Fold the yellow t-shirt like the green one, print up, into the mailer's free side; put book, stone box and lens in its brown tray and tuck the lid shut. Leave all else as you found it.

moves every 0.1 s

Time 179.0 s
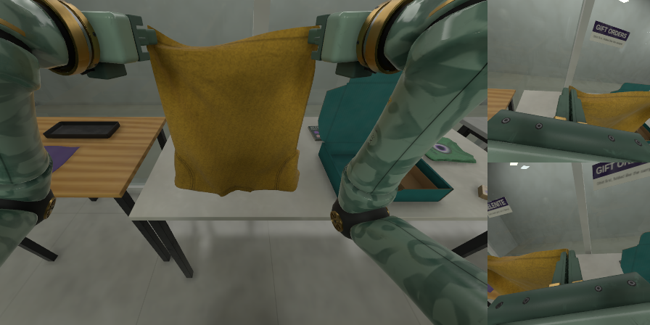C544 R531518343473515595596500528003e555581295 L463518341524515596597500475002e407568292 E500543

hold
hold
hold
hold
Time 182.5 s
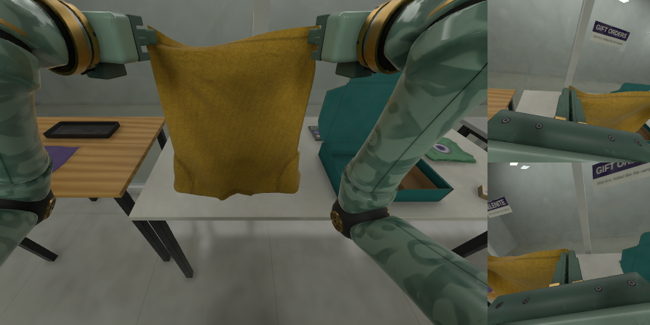C544 R531518343473515595596500528003e555581295 L463518341524515596597500475002e407568292 E500543

hold
hold
hold
hold
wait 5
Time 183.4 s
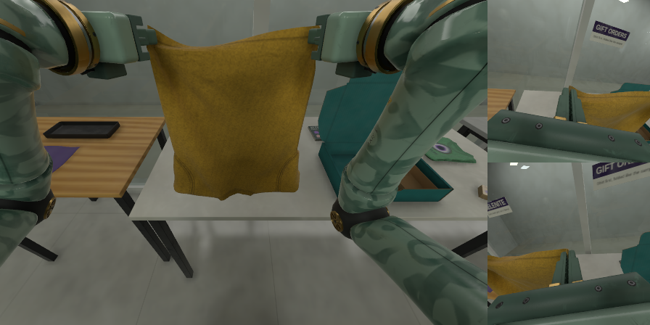C544 R531518343473515595596500528003e555581295 L463518341524515596597500475002e407568292 E500543

hold
hold
hold
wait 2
R502512496497501499500 L500512497497499501500
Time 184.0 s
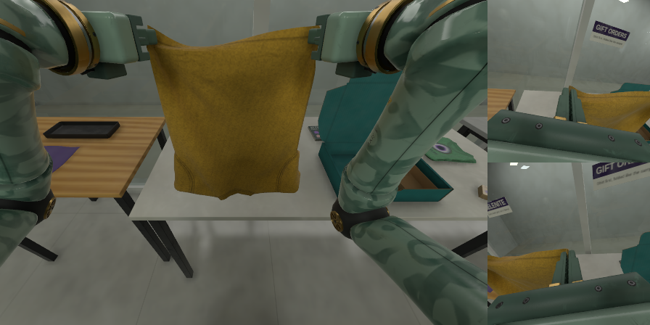C544 R531518343473515595596500528003e555581295 L463518341524515596597500475002e407568292 E500543

R504524493494503499500 L501524495494499501500
R505528492493503499500 L501528494493499501500
R505528492493503498500 L501528494493498502500
R505528492493503498500 L501528494493498502500
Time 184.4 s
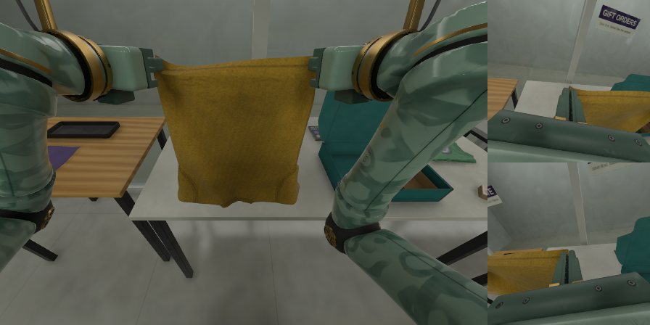C544 R533529339477524594597500524003e552588290 L463529339522524595597500478002e405572290 E500543

R505528493492503498500 L501528494492498502500
R503527495492503498500 L500528496492499501500
R500526497492502499500 L500526498493499501500e500510495
R500526499492501499500e498512489 L500526498492498502500e501509496
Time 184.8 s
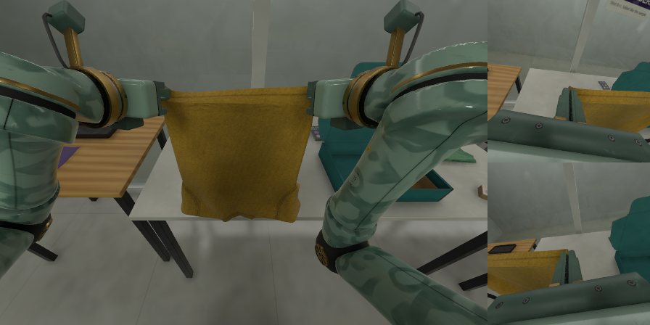C544 R534541337481535592598500520003e548594284 L463541337519535592598500480002e404576287 E500543

R500526499493501498500e501512489 L500526498492498502500
R501526498493502498500e499512488 L500525498492499502500
R500525499493502499500e500511489 L500525500493499501500
R499520507495501499500 L499521508496499501500
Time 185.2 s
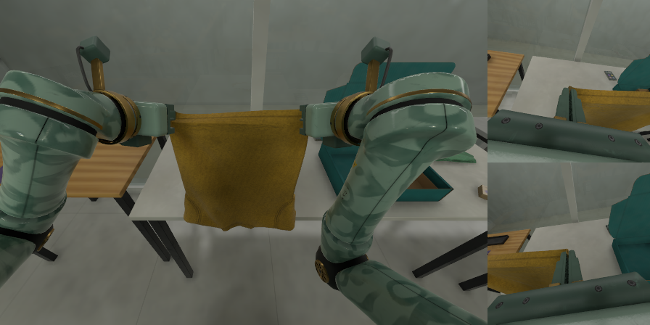C544 R534553337485545588598500517003e548600279 L464553337516546587598500482002e404579285 E500543

R500516516 L500516515
R501514520 L501513519
R501513520 L500512519
R500510521 L499510521501500500500
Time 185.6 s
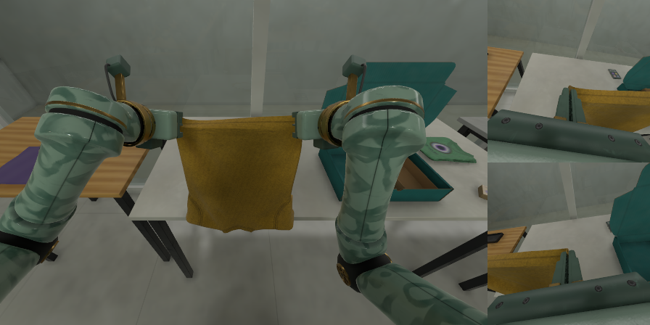C544 R534560345485548587599500517003e561601279 L463560345515547587598500483002e404584282 E500543

R500508523502500500500 L499509523502499500500
R501507525502501500500 L500508525
R501507525502501501500 L500507525501499499500
R500507525502501501500 L500507524502499499500
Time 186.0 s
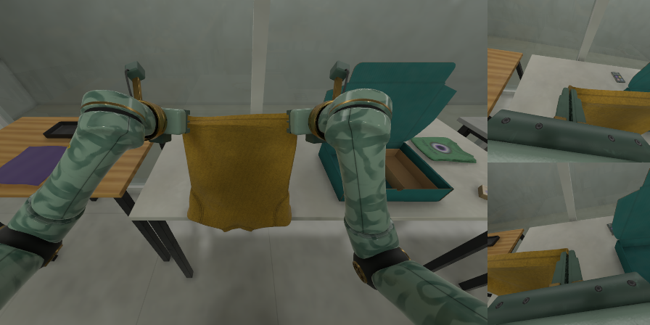C544 R534564356486546588599500516003e568600280 L463564356514546588599500484002e406585282 E500543

R500507525502501500500 L500507524502499500500
R501507525502501500500 L500507524502499500500
R501506523 L500506523
R500503514 L499503514501499500500
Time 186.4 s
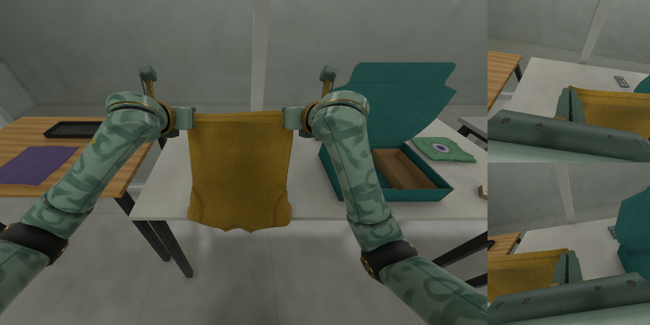C544 R534568367487545589599500514003e572598282 L464568367513544589599500485002e408586283 E500543

R500500504501500500500
hold
hold
hold
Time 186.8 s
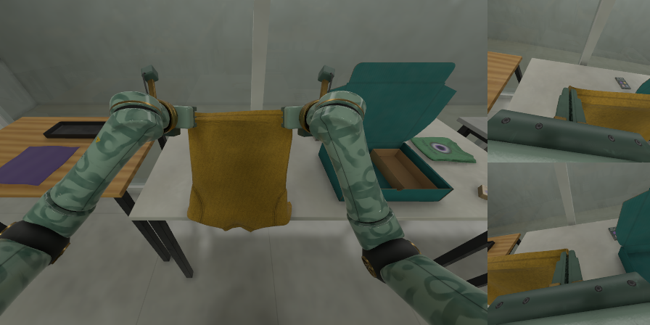C544 R534568368487544589599500514003e572598282 L463568368513544589599500486002e408586284 E500543

hold
hold
L500498500
hold
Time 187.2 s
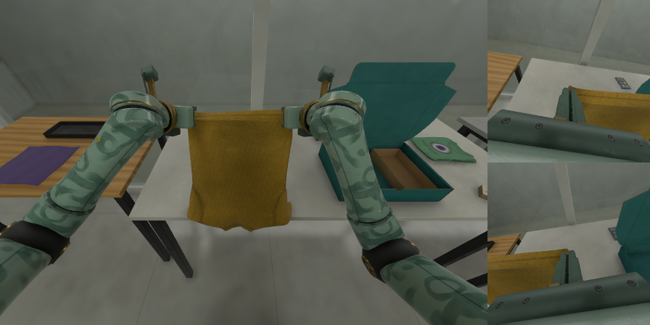C544 R534568368487544589599500514003e572598282 L463568368513544589599500486002e408585284 E500543

hold
L500500499
hold
hold
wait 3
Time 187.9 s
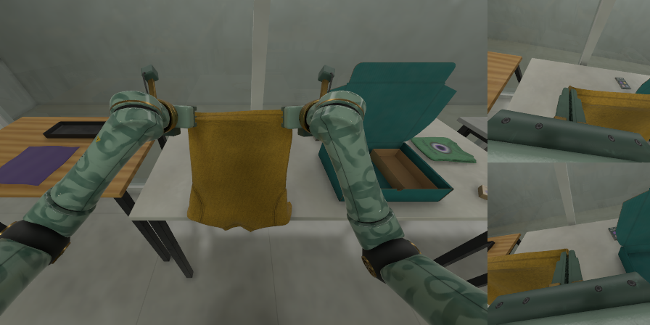C544 R534568368487544589599500514003e572598282 L463568368513544589599500486002e408585284 E500543

R501506511501501500500 L501507511
R502514523 L502514523501499500500
R503517528501501500500 L503517527
R504516527 L503517527501499500500
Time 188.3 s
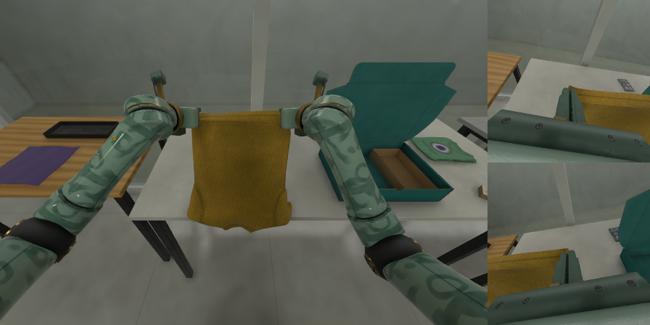C544 R535573376489543589599500513003e573597282 L464573376512543589599500487002e411586285 E500543

R503515526501501500500e506493504 L502516526502499500500
R503516526502501500500 L502516525502499500500
R504516526 L502516526
R503517526501501500500 L503517526501499499500
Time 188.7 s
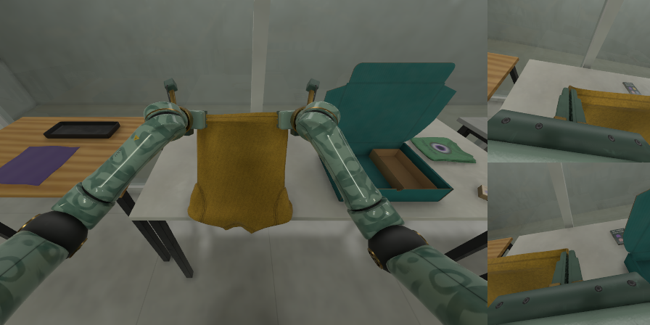C544 R536580387489542590599500512003e575594285 L465580387511542590599500488002e416585287 E500543

R503516527501501500500 L502517526e511495508
R503515525 L502515524501499500500e511494509
R502509514501500500500 L501509515e508496505
R501502504 Le503499501
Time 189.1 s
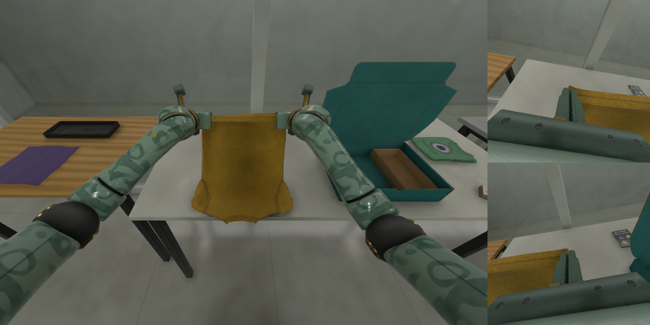C544 R537587398490541591599500511003e573590287 L466587398509541591599500490002e420583290 E500543

hold
hold
hold
hold
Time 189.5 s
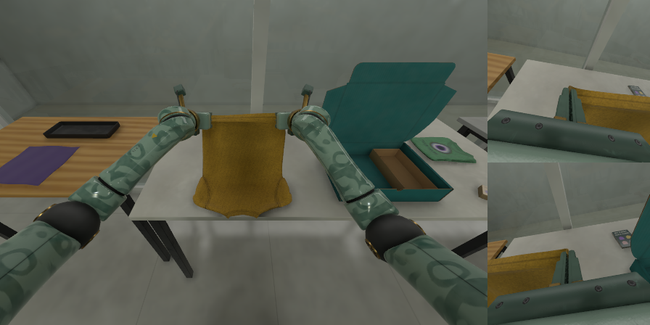C544 R537587398490541591599500511003e573590288 L466587398510541591599500490002e420583290 E500543

hold
hold
hold
hold
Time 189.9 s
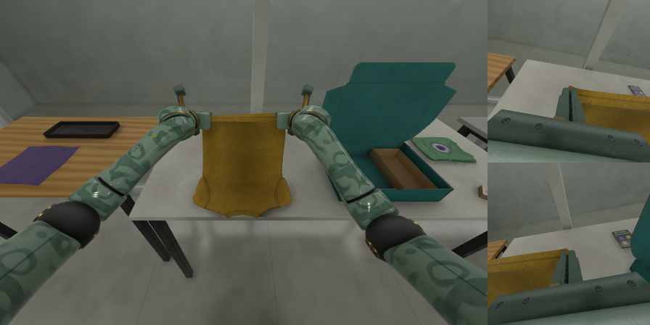C544 R537587398490541591599500511003e573590288 L466587398510541591599500490002e420583290 E500543

hold
hold
hold
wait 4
R500499498 L500499499
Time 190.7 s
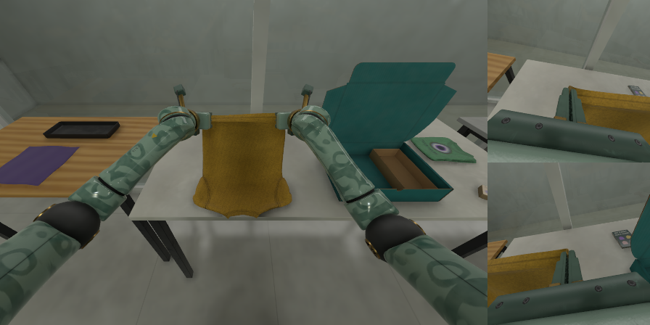C544 R537587398490541591599500511003e573590288 L466587398510541591599500490002e420583290 E500543

L500499498 B502500500
R501499497 L500499497 B503500500
R501500496 L500500497 B503500500
R500500495 L500500495 B504500500
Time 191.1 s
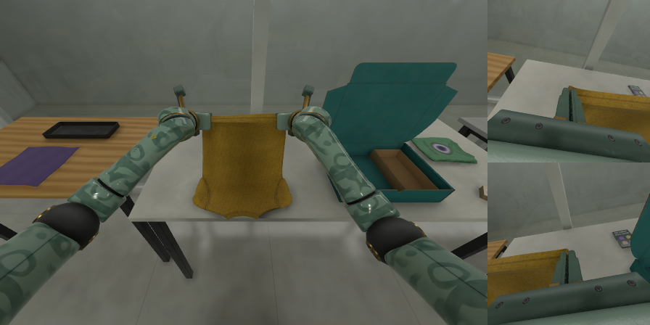C544 R537587397490541591599500511003e574591287 L466587397510541591599500490002e420584290 E500543

R500499494 L500499493 B506500500
R500499494 L500500493 B506500500
R500500494 L500500493 B507500500
R500499491 L500499492 B508500500
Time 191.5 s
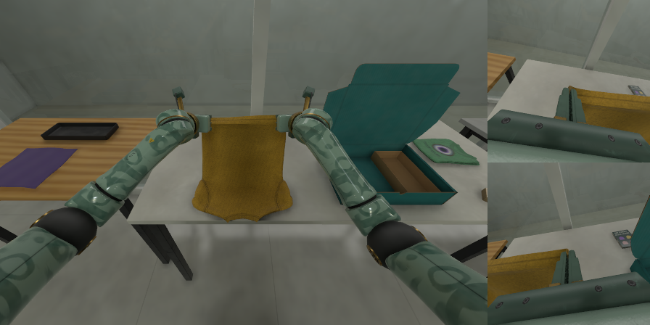C544 R537586394490540591599500511003e574593285 L466587394510541591599500490002e419585288 E500543

R501500490 L500499491 B509500500
R500500491 L500500491 B509500500
R500499490 L500499490 B510500500
R500499489 L500499489 B511500500
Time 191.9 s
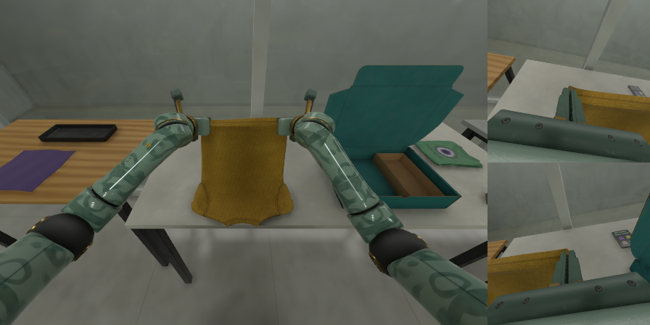C544 R537586390490540591599500511003e575595283 L466587390510541591599500490002e417587286 E500543

R500499488 L500500488 B512500500
R500500488 L500500488 B512500500
R500500487 L500499487 B513500500
R500499486 L500499486 B514500500
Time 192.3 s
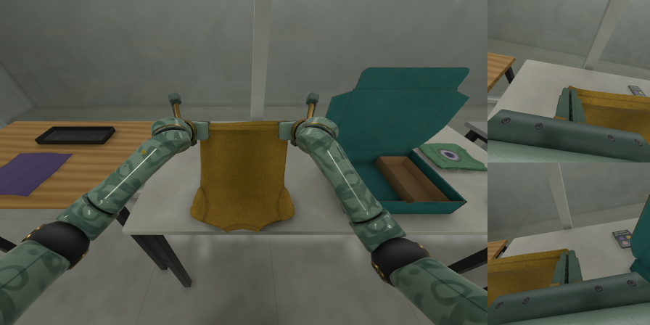C544 R537587384490541591599500511003e576598280 L466587384510541591599500490002e415590283 E500543

R500499486500501500500 L500500486 B514500500
R500500486 L500500486e493503494 B515500500
R500500485 L500499485 B515500500
R501499485e506505492 L500499485 B515500500
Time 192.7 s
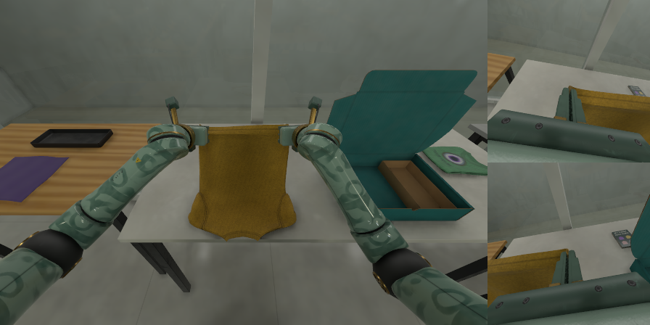C544 R537587378491541591599500510003e577602276 L466587378510541591599500490002e413592280 E500543

R501499484 L500500484 B516500500
R500499484 L501499483 B516500500
R499500484 L500499484 B516500500
R500500483 L500500484 B517500500
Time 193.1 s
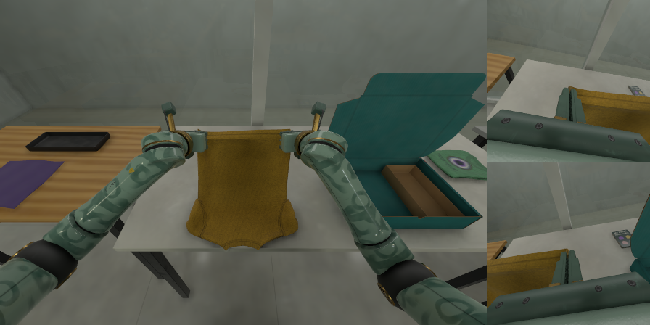C544 R537587371491541591599500510003e578604272 L466587371510541591599500490002e411594277 E500543

R500500483 L500500483 B517500500
R500500484 L500500484 B517500500
R500499484 L500499483 B517500500
R500499483 L500499483 B517500500
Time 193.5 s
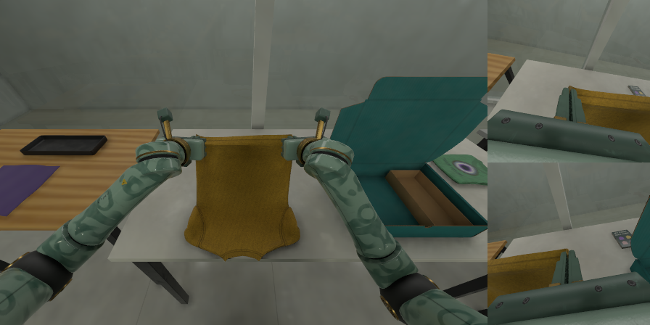C544 R537587363491541591599500510003e579607268 L466587363510541591599500490002e410597273 E500543

R500499483 L501500484 B517500500
R500500483 L501500484e495503493 B517500500
R500500484 L500500483 B517500500
R500499484 L500500483 B516500500
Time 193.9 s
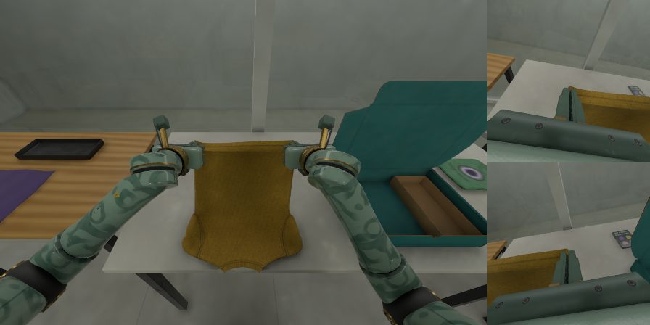C544 R537587356491541591599500510003e579610263 L466587356510541591599500490002e408599270 E500543

R500499484e503504492 L500499484 B516500500
R500499484 L500499484 B516500500
R501500485 L500499485 B516500500
R500500485 L500500486 B515500500
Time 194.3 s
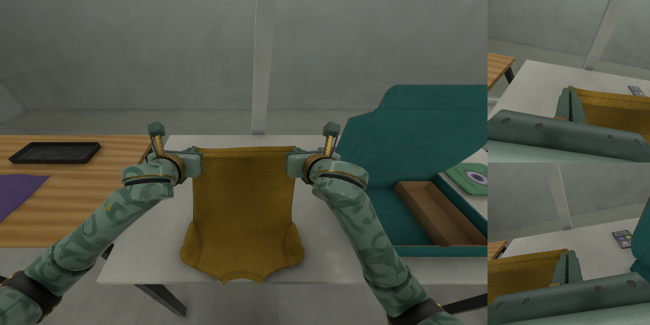C544 R537587349491541591599500510003e580612259 L466587349509541591599499490002e407601266 E500543

R500499486 L500500486 B514500500
R500500486 L500500485 B514500500
R500500486 L501499486 B514500500
R500500487 L501500488 B513500500
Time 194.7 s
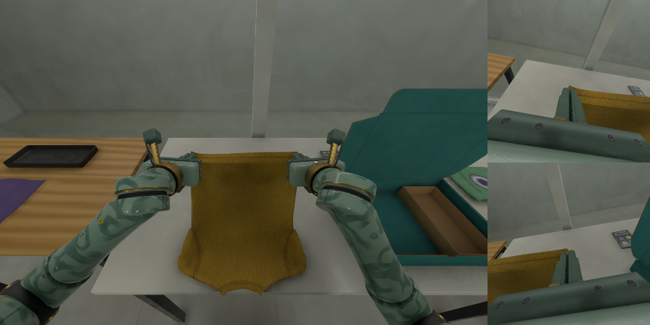C544 R537587343491541591599500510003e579614255 L467587343509541591599499490002e407603263 E500543

R500499488 L500500488 B512500500
R500499488 L500499488e497501496 B512500500
R500499489 L500499489 B511500500
R500500491 L500500490 B510500500
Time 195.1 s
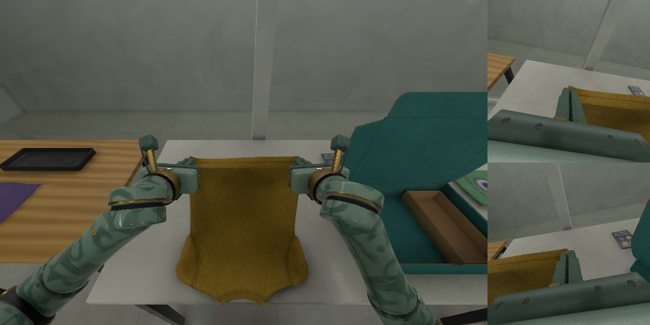C544 R537587338491541591599500510003e579615252 L467587338509541591599499490002e407604261 E500543

R500500490 L500500490 B510500500
R500499491 L500499491 B509500500
R500499492 L500500493 B508500500
R500500493 L500500493 B507500500
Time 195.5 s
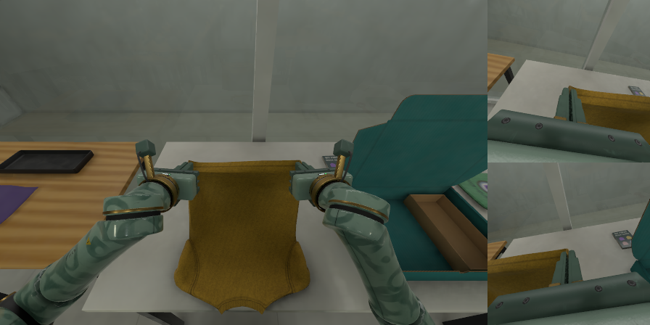C544 R537587335491541591599500510003e579616249 L466587335509541591599499490002e407606259 E500543

R500500494e504500498 L500499493 B506500500
R500499495e504500498 L500499494 B505500500
R501499495e501501498 L500499495 B504500500
R500500496e500501498 L500500496 B503500500
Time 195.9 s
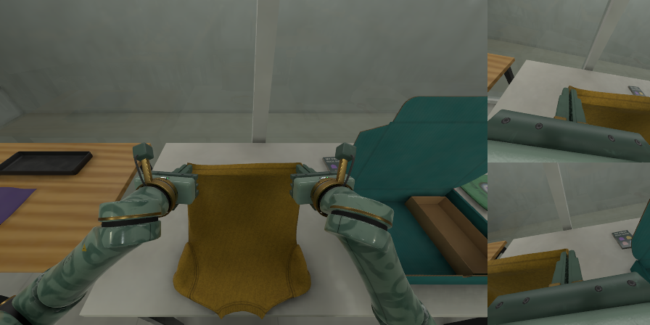C544 R537587333491541591599500510003e580616249 L466587333509541591599499490002e407606258 E500543

R500500497e500501498 B503500500
R500499498 L500500498
L500500499
hold
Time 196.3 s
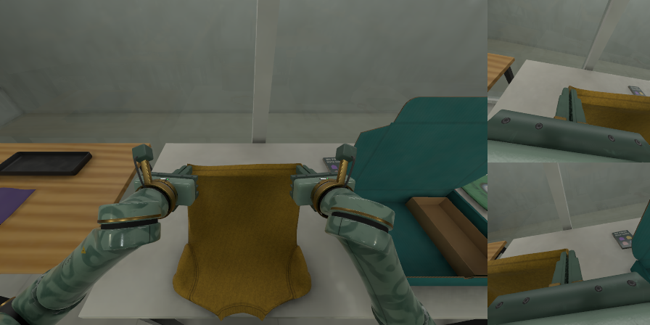C544 R537587332491541591599500510003e579617248 L466587332509541591600499490002e407606258 E500543

hold
hold
hold
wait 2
R500511509497501500500 L500511509497499500500
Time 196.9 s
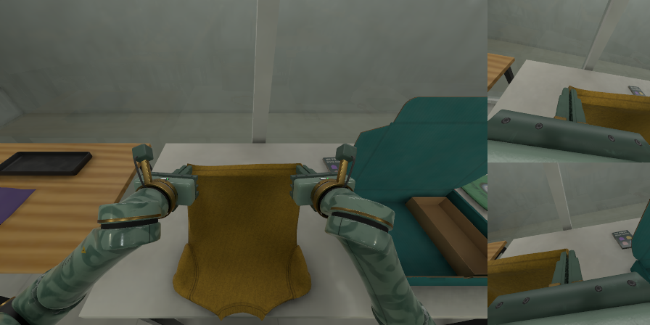C544 R537587332491541591599500510003e579617248 L466587332509541591600499490002e407607258 E500543

R500522518494501499500 L500522518494499501500
R501526522493501499500 L500526522493499501500
R501526521493501500500 L499526521493499500500
R500525520493501500500 L499525520493499500500
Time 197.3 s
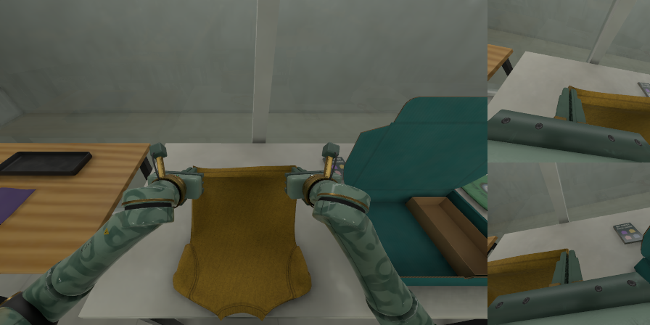C544 R537597341493550587600500508003e579616251 L467598341507550586600499492002e408606260 E500543

R500525520492501499500 L499524520493499501500e503496510
R501526521492501499500 L499525521492499501500e504495511
R501526521493502500500 L499525521493499501500e506496511
R500525520493502500500 L500525520493498501500e507497511
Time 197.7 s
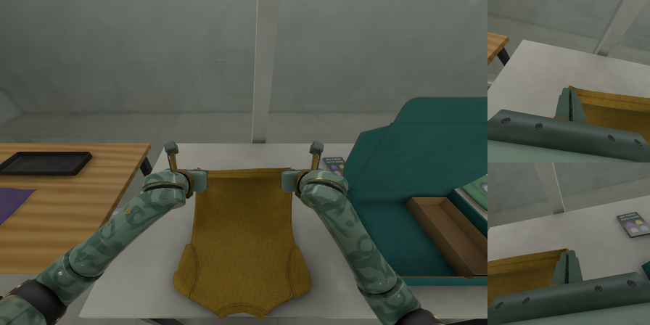C544 R537609350495559580600500506003e577614256 L466609350505559580600500493002e410604264 E500543

R500525519493501499500 L499525519493498500500
R500524518493501500500 L499524518493499500500
R500523517494501500500e498494513 L500524517493499500500
R500523516494501500500 L500523516494499500500
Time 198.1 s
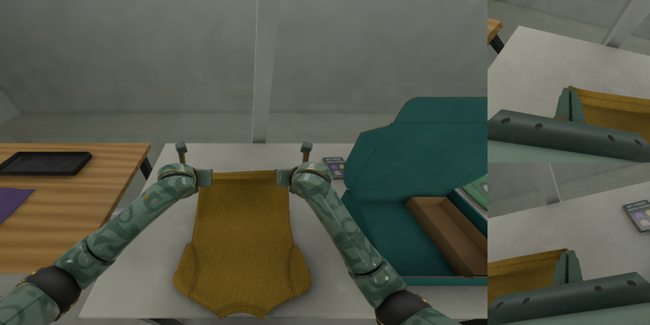C544 R537620359497567574600500505003e575612262 L466620359503568574600500496002e414603269 E500543

R501523516494502500500 L500523516494499500500
R500522516494502500500 L499522516494498501500
R500522516494501500500 L499523515494498500500
R501523515494501500500 L500523516494499500500
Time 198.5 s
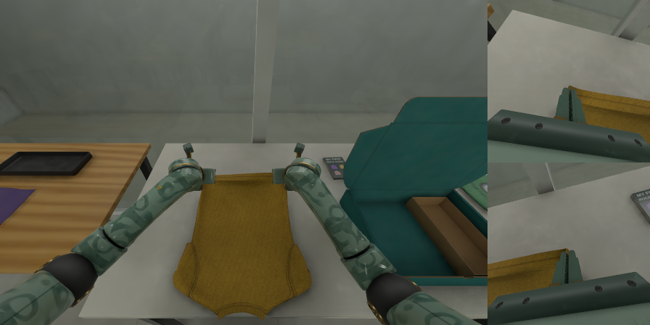C544 R537631366498574567600501502003e572609268 L466631366501574567600500498002e419602274 E500543

R501523516494501499500 L500523516494499500500
R500523516494502499500 L499522516494498500500
R500521515494502500500 L500521515494498500500
R501516512495501500500 L500516511495499500500
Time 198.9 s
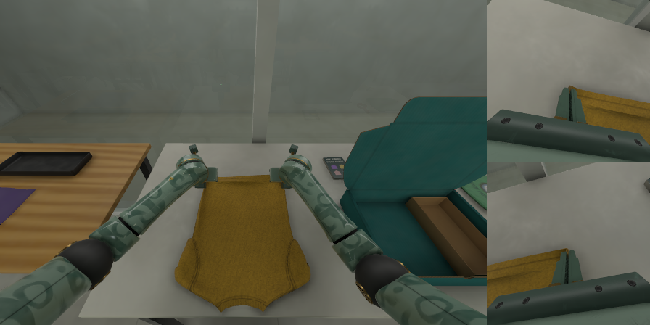C544 R537641374500580559600500500003e568604275 L466641374500580559600500500002e426599280 E500543

R500511508497500500500 L500511507497500500500
R500509505498500500500 L499509506498500500500
R500507505498500500500 L499507505
R500504503 L500504503499500500500
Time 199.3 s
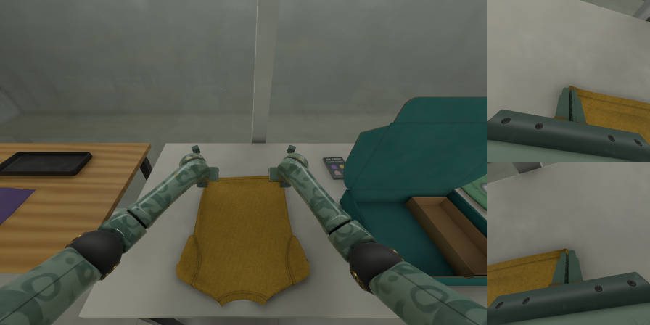C544 R537646377500583556600500500003e565601279 L466646377500583556600500500002e430597283 E500543

R500501501 L500501501
hold
hold
hold
E500503
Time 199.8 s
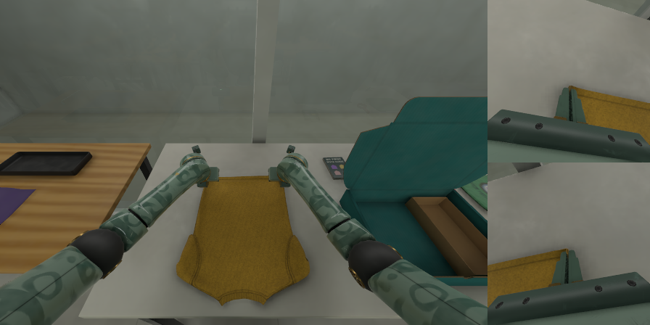C544 R537646377500583556600500500003e565601280 L466646377500583556600500500002e430596283 E500543

E500519
E500541
E500557
E500552
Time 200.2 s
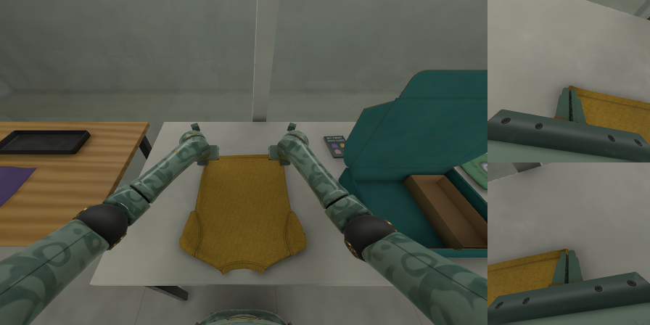C550 R537644378500583556600500500003e565599280 L467644378500583556600500500002e430594284 E500549

hold
R500499500
hold
hold
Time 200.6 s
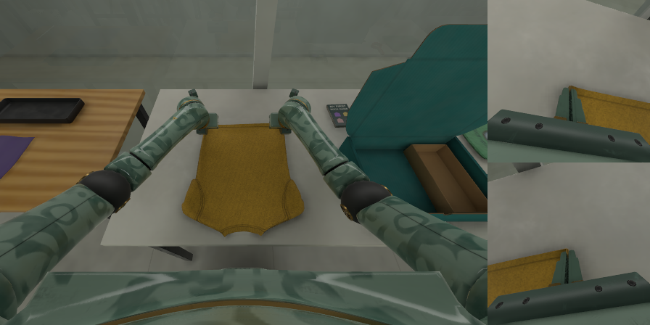C558 R538641380500583556600500500003e565595282 L467641380500583556600500500002e430591286 E500557

hold
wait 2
L501492499500498503500
L503485499500497506500
L508484498500497506500
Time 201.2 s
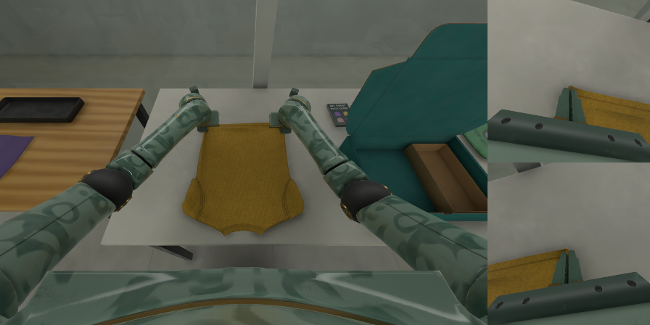C558 R538641380500583556600500500003e565595282 L467637380496583556600504502002e432590287 E500557

L512487497500496505500
L513488496500496505500
L513488496500497505500e513495505
L513492497500497504500
